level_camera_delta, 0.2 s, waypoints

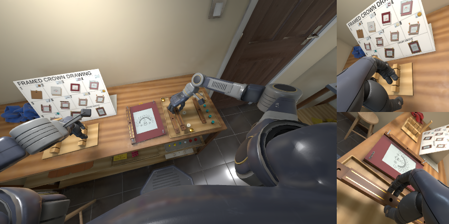R 53 594 391, 0 100 0, -96 0 -26, 24, tips 15 29 124, 24 67 125, 6 68 125, -10 42 56, -22 41 51. L -378 466 192, 0 100 0, 68 0 -73, 35, tips 15 -22 124, 24 -71 125, 7 -72 125, -10 -40 66, -21 -39 60. Base. Head -13 57. Camera 1467, 0 84 54, 100 0 0

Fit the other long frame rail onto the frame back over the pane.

R455492498500500499486t501509498i499494499m500497499r500500500l500500500 L500501500499499499501t500500500i500500500m500499500l500500499 B500500500 E500500
